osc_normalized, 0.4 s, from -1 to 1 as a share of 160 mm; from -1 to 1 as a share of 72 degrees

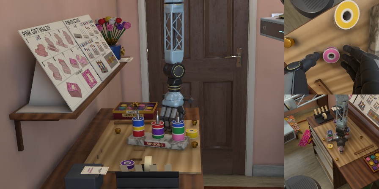R 582 -131 39, 2 2 -100, 63 78 3, 69, tips 0 -50 176, 30 43 178, 0 43 178, -30 44 178. Camera 799 1703 680, -3 -97 -25, -100 5 -4

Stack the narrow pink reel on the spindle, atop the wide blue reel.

[0.002, 0.002, -0.020, 0.000, 0.000, 0.000, 0.37, 0.000, 0.041, 0.001, 0.000, -0.035, 0.001, 0.000, -0.030, 0.001, 0.000, -0.038, 0.001]
